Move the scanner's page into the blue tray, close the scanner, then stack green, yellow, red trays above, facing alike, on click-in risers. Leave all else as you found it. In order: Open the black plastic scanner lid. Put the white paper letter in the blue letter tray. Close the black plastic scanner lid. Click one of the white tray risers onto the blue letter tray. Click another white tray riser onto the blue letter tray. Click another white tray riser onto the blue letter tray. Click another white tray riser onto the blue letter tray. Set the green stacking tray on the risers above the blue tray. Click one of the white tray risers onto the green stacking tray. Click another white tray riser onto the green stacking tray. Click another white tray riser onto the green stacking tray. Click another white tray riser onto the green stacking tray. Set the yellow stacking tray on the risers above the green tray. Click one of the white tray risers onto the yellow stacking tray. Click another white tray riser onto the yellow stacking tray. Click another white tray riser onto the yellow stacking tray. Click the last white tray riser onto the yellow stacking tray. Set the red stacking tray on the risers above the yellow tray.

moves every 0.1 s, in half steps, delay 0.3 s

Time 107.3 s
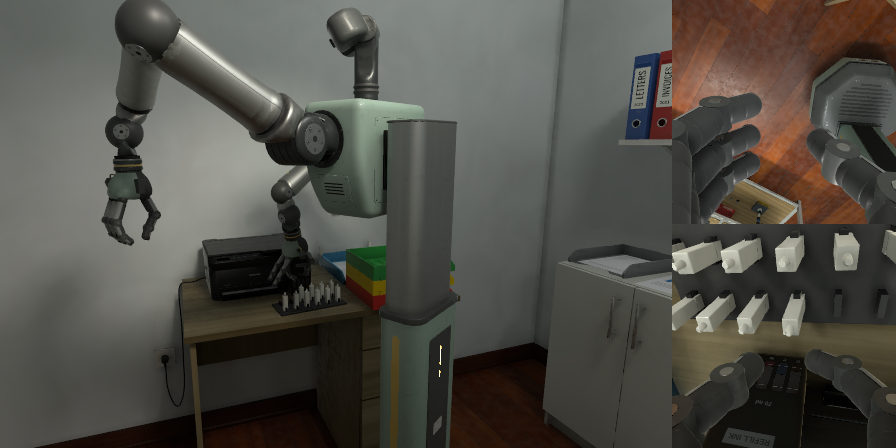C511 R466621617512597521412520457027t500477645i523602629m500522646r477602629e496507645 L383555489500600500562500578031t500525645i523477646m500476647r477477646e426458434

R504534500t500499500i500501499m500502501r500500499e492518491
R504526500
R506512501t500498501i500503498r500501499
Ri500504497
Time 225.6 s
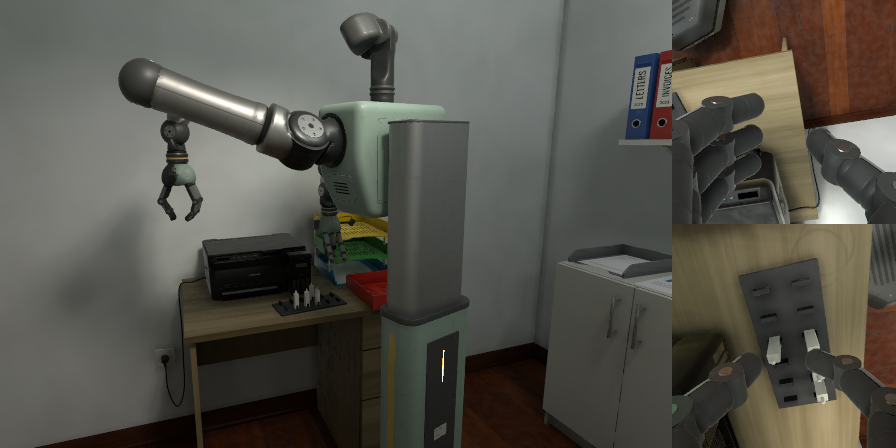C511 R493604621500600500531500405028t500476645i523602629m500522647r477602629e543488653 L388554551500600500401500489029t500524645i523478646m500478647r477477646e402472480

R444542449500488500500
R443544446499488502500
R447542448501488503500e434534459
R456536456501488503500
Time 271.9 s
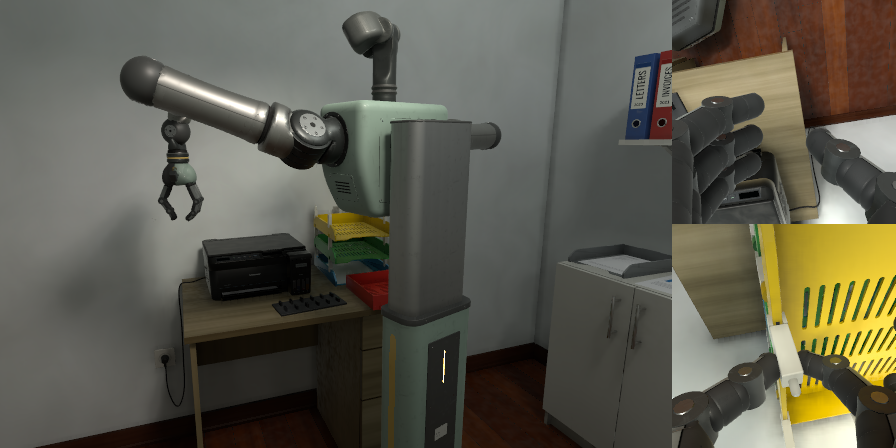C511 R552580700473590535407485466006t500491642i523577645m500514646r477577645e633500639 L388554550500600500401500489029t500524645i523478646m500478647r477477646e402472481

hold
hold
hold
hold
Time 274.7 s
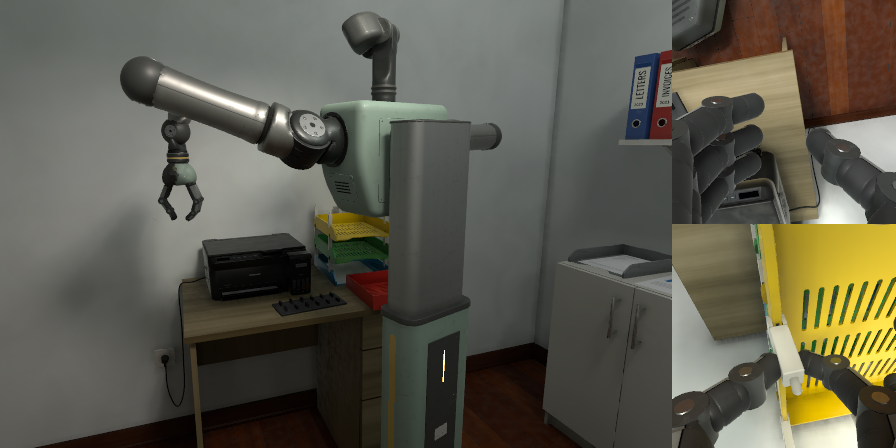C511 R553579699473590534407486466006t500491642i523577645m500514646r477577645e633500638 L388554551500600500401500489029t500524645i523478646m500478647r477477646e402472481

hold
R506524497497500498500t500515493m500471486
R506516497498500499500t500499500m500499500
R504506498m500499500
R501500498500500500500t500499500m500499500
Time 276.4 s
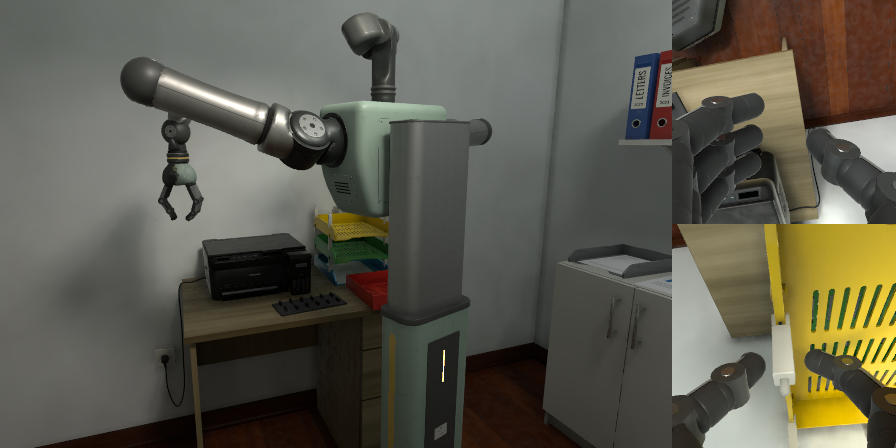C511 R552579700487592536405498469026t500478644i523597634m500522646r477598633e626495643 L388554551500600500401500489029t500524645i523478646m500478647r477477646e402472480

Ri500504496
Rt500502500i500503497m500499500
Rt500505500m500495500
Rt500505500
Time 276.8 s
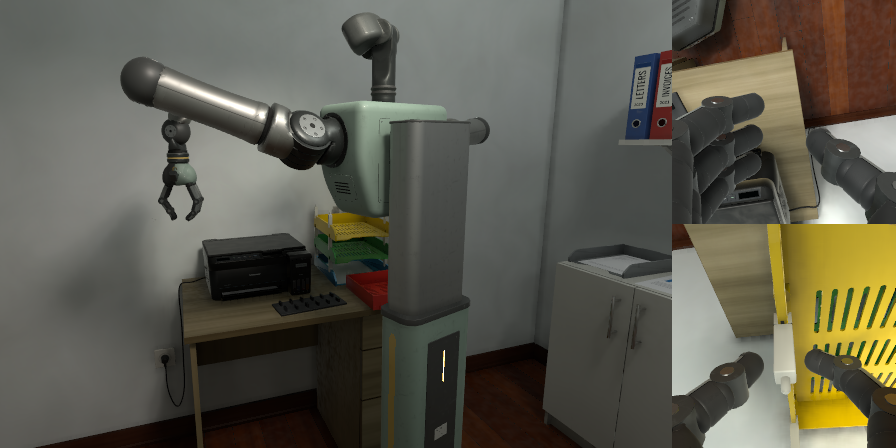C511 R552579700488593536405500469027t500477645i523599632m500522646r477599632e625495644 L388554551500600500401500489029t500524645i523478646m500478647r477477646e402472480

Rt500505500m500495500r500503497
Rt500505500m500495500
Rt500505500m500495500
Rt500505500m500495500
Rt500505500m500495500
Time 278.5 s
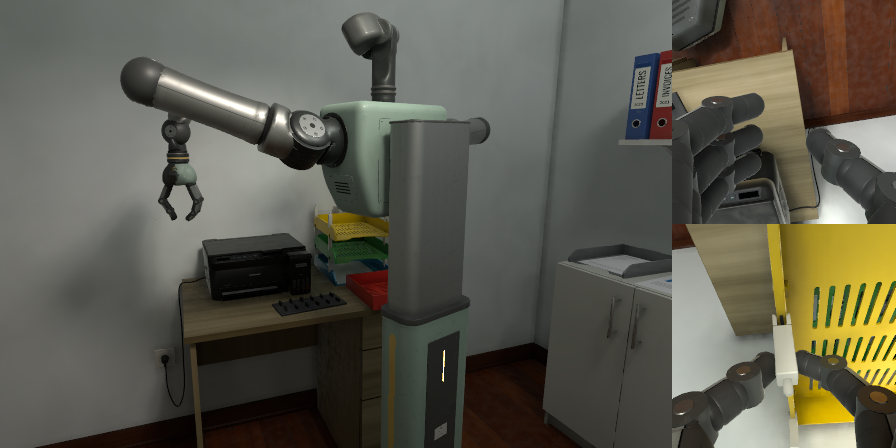C511 R552577699488593536405500469007t500488644i523590639m500512646r477590639e625494644 L388554551500600500401500489029t500524645i523478646m500478647r477477646e402472480

R502518497i500497502r500497502
R505520496i500496502
R505526496r500499500
hold
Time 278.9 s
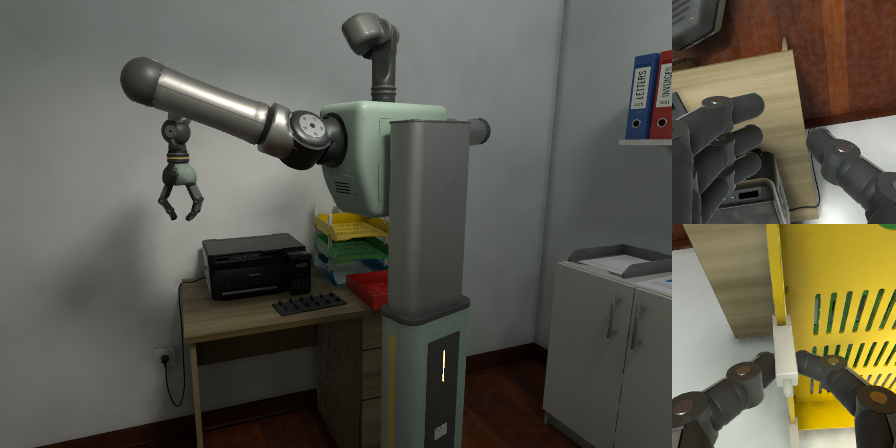C511 R552579699488593536405500469006t500488644i523588640m500512646r477585642e626495644 L388554551500600500401500489029t500524645i523478646m500478647r477477646e402472480

Rt500531480i500497501m500454465
R505524496i500497502m500455466r500498501
Rt500531481i500496502r500497502
R505522496t500524487m500463477r500497501 L505502503
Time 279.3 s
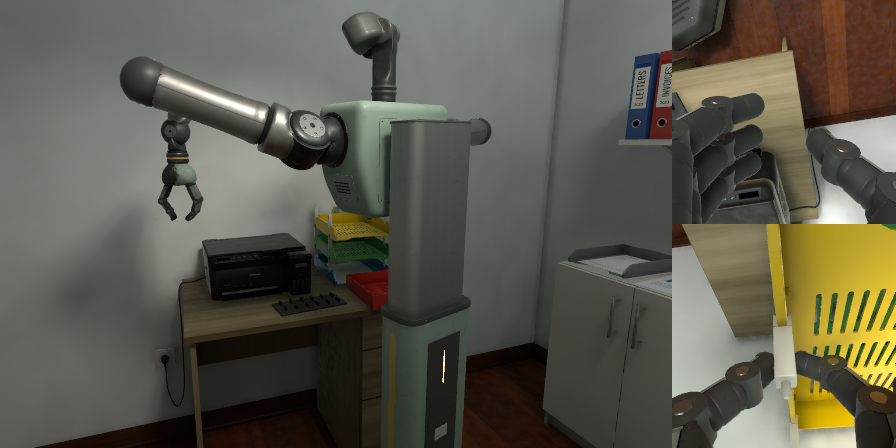C511 R552580699488592537405500469006t500488643i523584643m500512645r477583643e626496644 L388554551500600500401500489029t500524645i523478646m500478647r477477646e402472481

R505518496t500509496i500500499m500486494r500500499 L521520515497506505500
R504512498t500499500i500502499m500499500r500502499 L541542526494512510500
R503506499m500501500 L557560538490516513500
R503500499i500502499 L566570541489520515500
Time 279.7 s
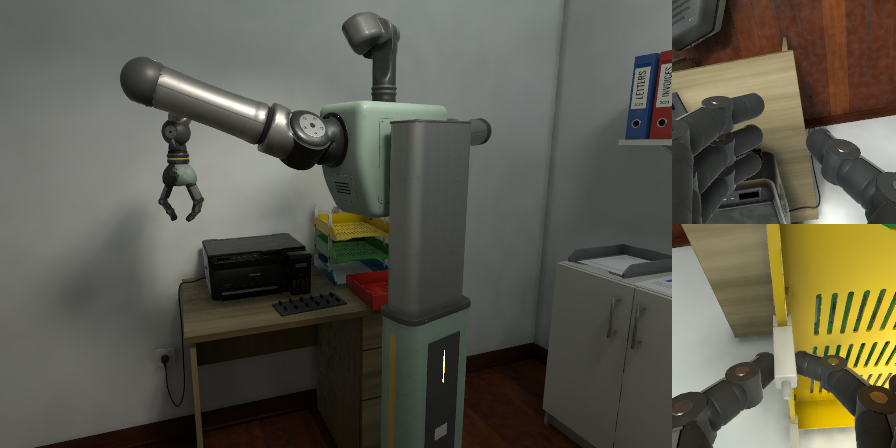C511 R552580699488592537405500469007t500488643i523580645m500512645r477580644e626496644 L389555551500600500401500489029t500524645i523478646m500478647r477477646e402472481

R503496499t500500499 L569574540491522516500
R501492498t500498500m500502500 L567574539492520514500e502496617
R502470497t500492500i500507496m500506500r500507496 L567574539492520514500e511502633
R500444496500498500500t500490501i500513492m500508500r500512493 L566574538491520516500
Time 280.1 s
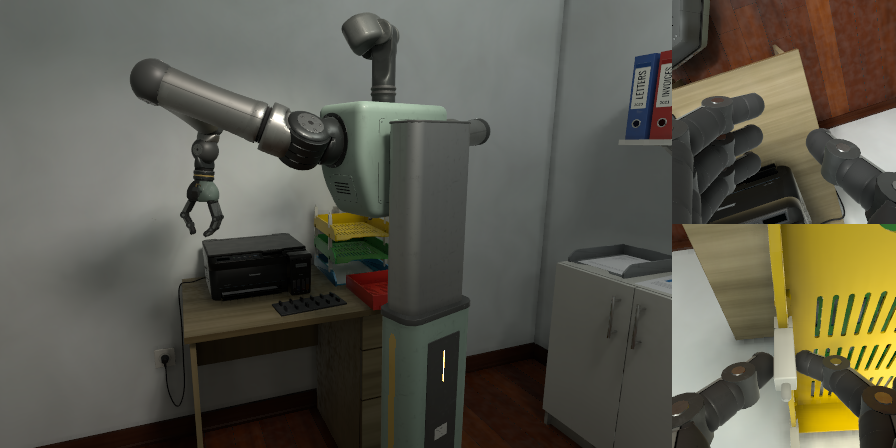C511 R552580699488593536405500469011t500486644i523582643m500514646r477583643e625496644 L401569559489599492401489503029t500524645i523478646m500478647r477477646e400470495

R501424491498488496500t500493501i500513491m500506500r500512492 L567574539491520516500
R501418482495476493500i500512491m500503501r500509493 L566576538489520515500
R503424471491462488500i500509493r500508494 L565576540492520514500
R503438463487450486500r500507494 L564572537492520514500e565558630
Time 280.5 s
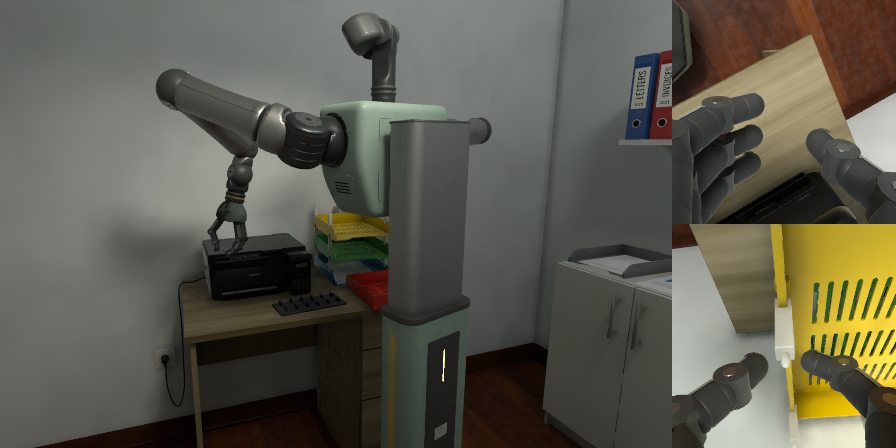C511 R553572699488593535405500468024t500479644i523590638m500520646r477591639e626495643 L415585568476596487404479519029t500524645i523478646m500478647r477477646e402471523

R500444461488446484500i500504497e487456502 L555562529493516512500e563550603
R501448462488448484500r500503497e482434499 L543548522495514509500e557544577
R501448462487448483500e478422494 L525528512497508505500e532528544
R501446459487446483500e473416491 L510512503
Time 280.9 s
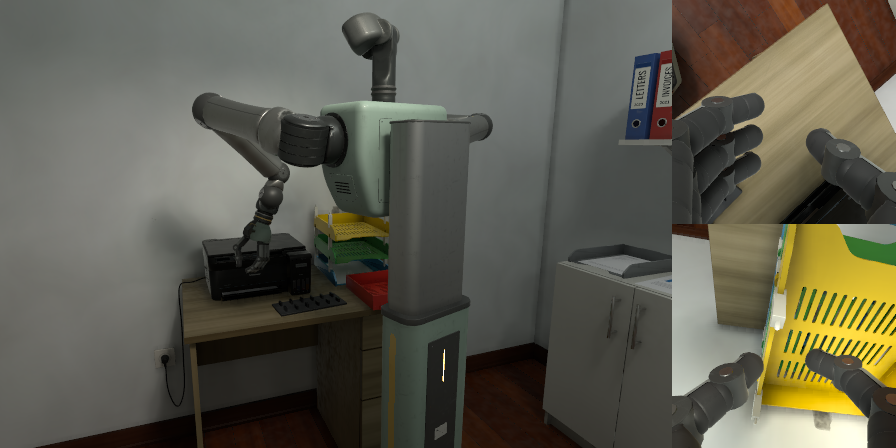C511 R553557693486596525420504440028t500477644i523601630m500522647r477600631e627491642 L429601577464592484411471534029t500524645i523478646m500478647r477477646e413482553

R501444459487444483500e465414489
R501446459487444483500e460414486
R502452464488450484500e459426488
R499460469489458487500e460438489
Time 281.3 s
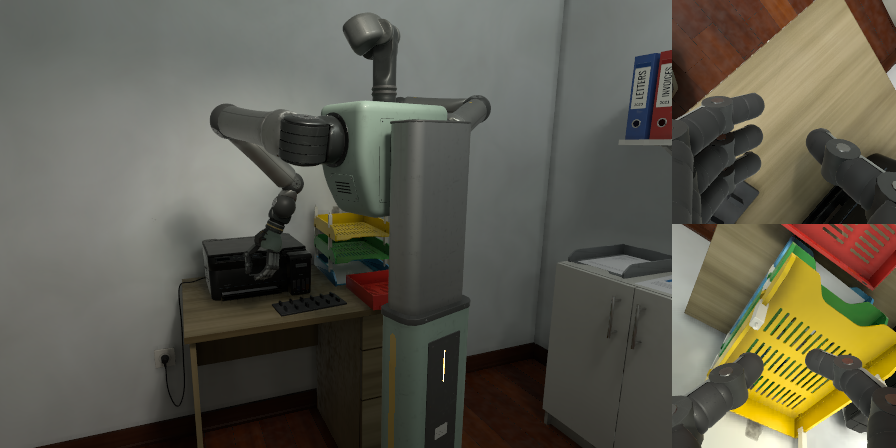C511 R553546684491599511451505413028t500477644i523603629m500522647r477602629e623476641 L433607580460590484413468539029t500524645i523478646m500478647r477477646e421488564

R498476480493474492500e469460494
R497490489498490496500
R499498495 L499498497
R499500497500500500500
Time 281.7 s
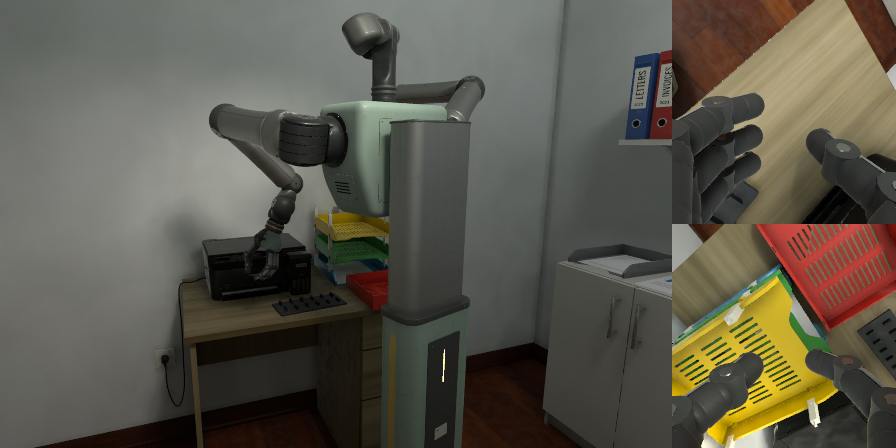C511 R553537678499600501484501401028t500477644i523603629m500522647r477602629e616460637 L433607580460590484413469539029t500524645i523478646m500478647r477477646e421488564

hold
hold
L498500496
L496500495
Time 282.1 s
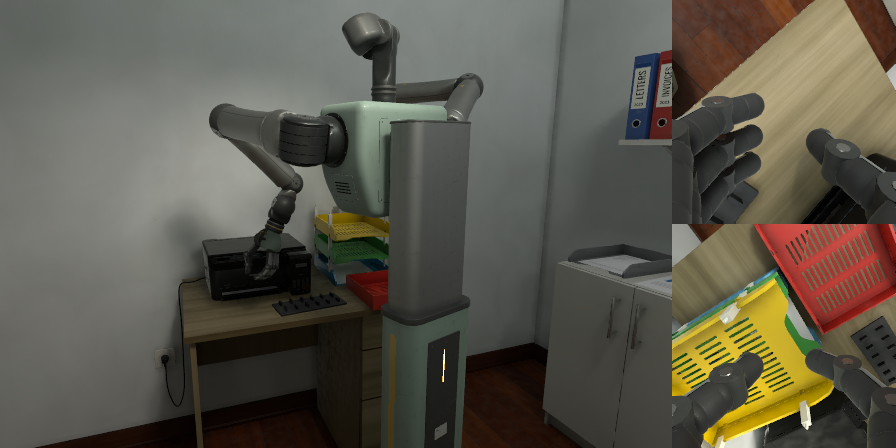C511 R553537677500600500486500401028t500477644i523603629m500522647r477602629e615458637 L433607580460590484413469539029t500524645i523478646m500478647r477477646e421488564

L496500495
hold
hold
hold
B497496494
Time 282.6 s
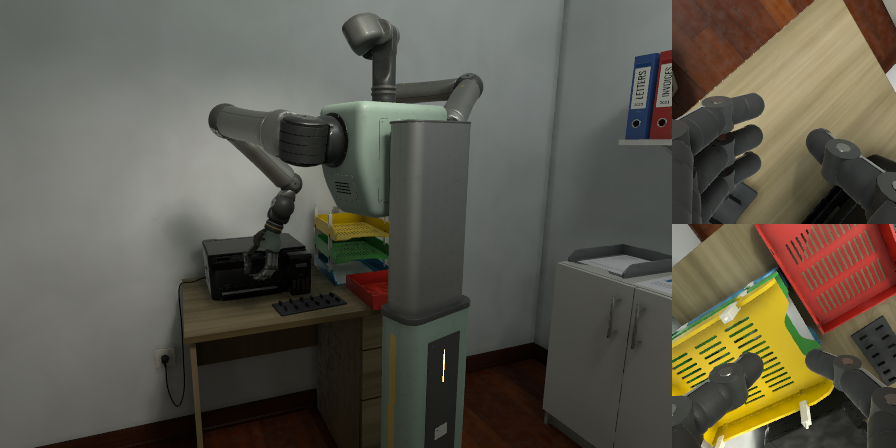C511 R553537677500600500486500401028t500477644i523603629m500522647r477602629e615458637 L432607580460590484413469539029t500524645i523478646m500478647r477477646e420488563

B489486482
B479474466
B470464453
B465457444
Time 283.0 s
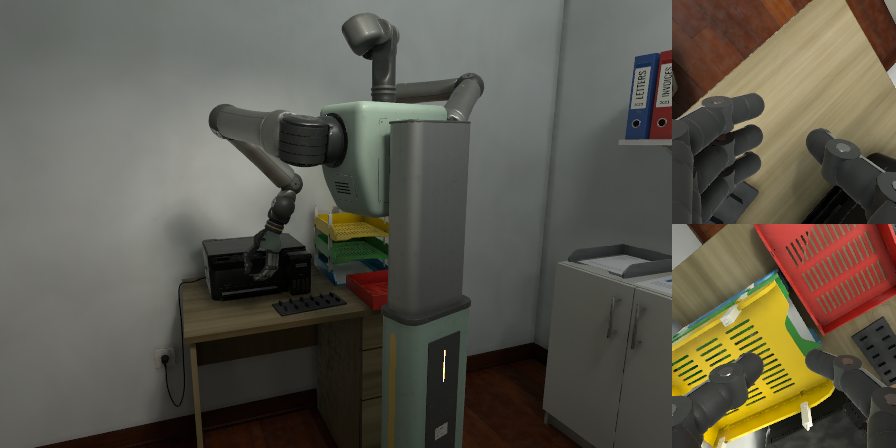C511 R555537677500600500485500401028t500477644i523603629m500522647r477602629e616458637 L434607581460591485414469540029t500524645i523478646m500478647r477477646e421488564

L510494499 B464456442
B468461448
B474468458
B483479472
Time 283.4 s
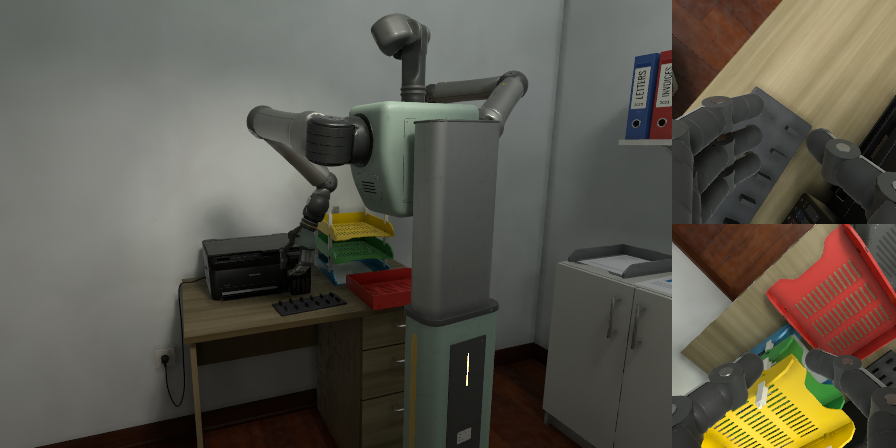C511 R592537672500600500473500404028t500477644i523603629m500522647r477602629e649459624 L459607593459591490419469550029t500524645i523478646m500478647r477477646e446488578

B492491486
B496492489
B493482479
B487468464
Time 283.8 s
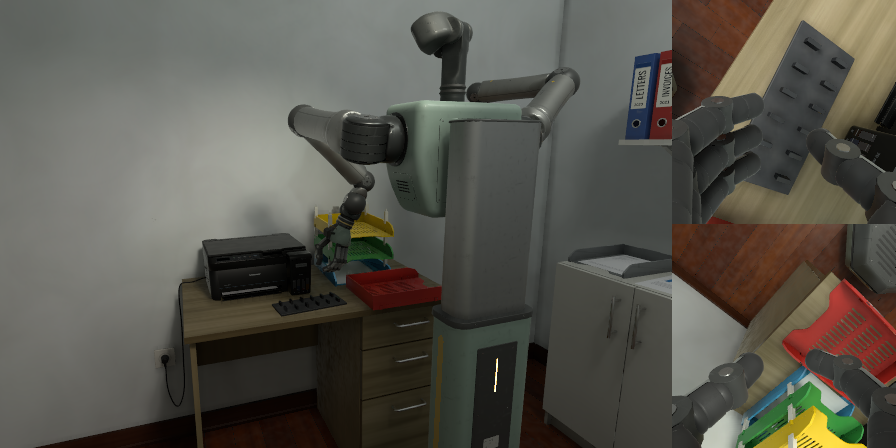C511 R631537663499600500461500408028t500477644i523603629m500522647r477602629e678458609 L489606601457590495427468560029t500524645i523478646m500478647r477477646e471488588

L523490497501502503500 B481457452
B478450446
B477448444
B479454448
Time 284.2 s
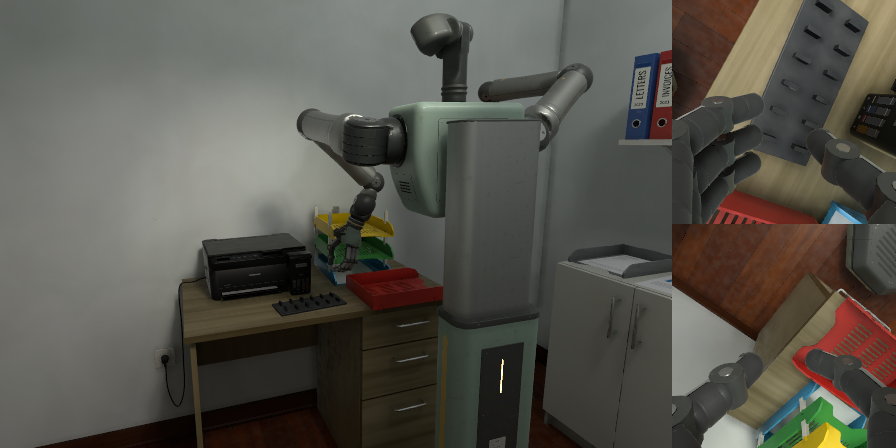C511 R650537658501600500453501412028t500477644i523603629m500522647r477602629e692458601 L503608608458591499432470566029t500524645i523478646m500478647r477477646e485488594

B483464458
B490478473
B496491488
hold
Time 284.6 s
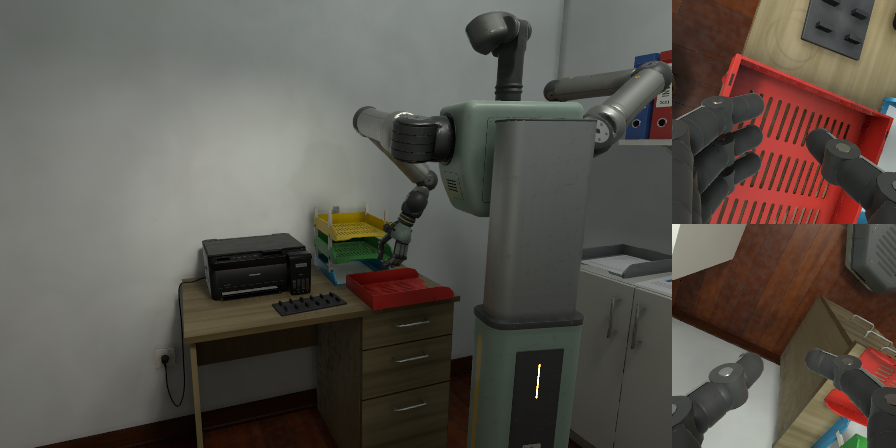C511 R699538641499600500440500420028t500477644i523603629m500522647r477602629e728458578 L546606616457590506444468577029t500524645i523478646m500478647r477477646e522488606

hold
hold
hold
hold
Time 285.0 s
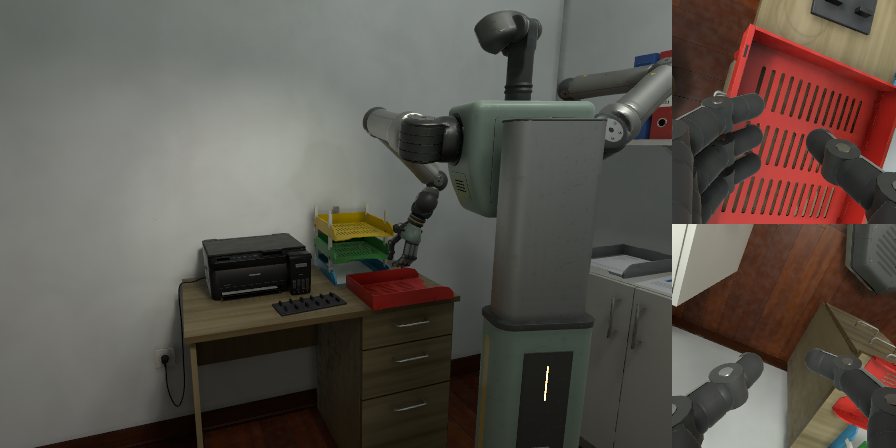C511 R705537637500600500437500422028t500477644i523603629m500522647r477602629e736458571 L551607617458590508447468578029t500524645i523478646m500478647r477477646e532488609

hold
hold
hold
L517520498500506504500
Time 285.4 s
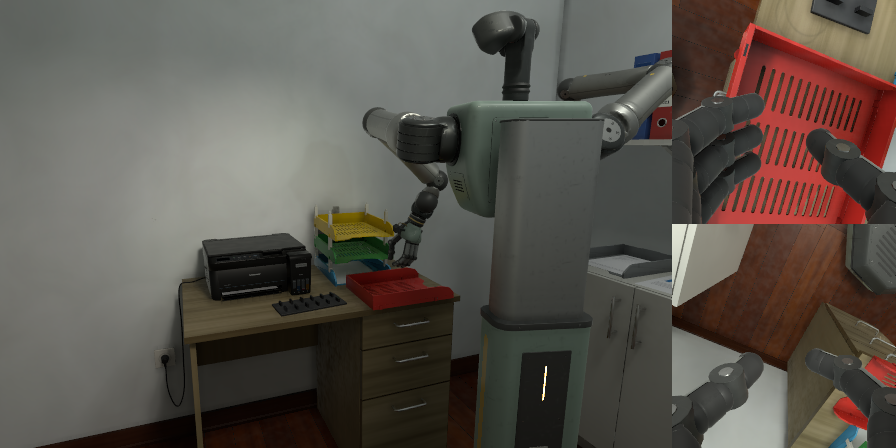C511 R706537637500600500437500422028t500477644i523603629m500522647r477602629e737458571 L552607617458590508447468578029t500524645i523478646m500478647r477477646e533488609

R499498497 L544542496499512509500
L565558496499516513500
L571564497500516516500
L563558495501516514500
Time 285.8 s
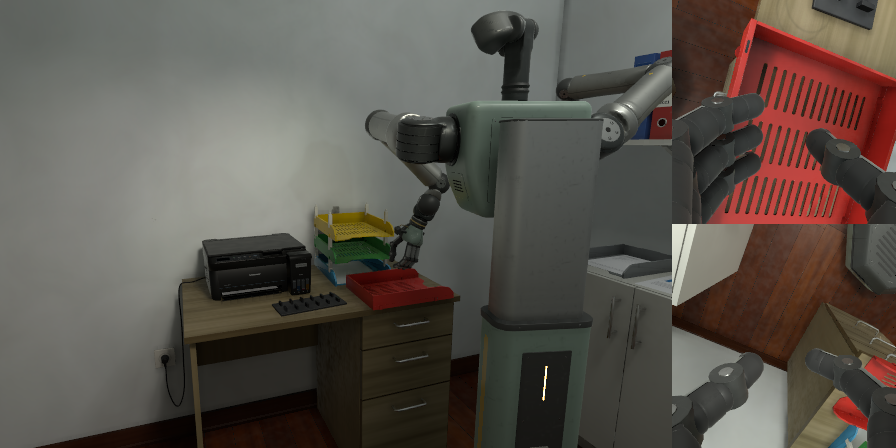C511 R704537637500600500437500422028t500477644i523603629m500522647r477602629e737458571 L554610617456589508450468580029t500524645i523478646m500478647r477477646e535490610

L547544495501514510500
L520524498
hold
L498500499500500500500
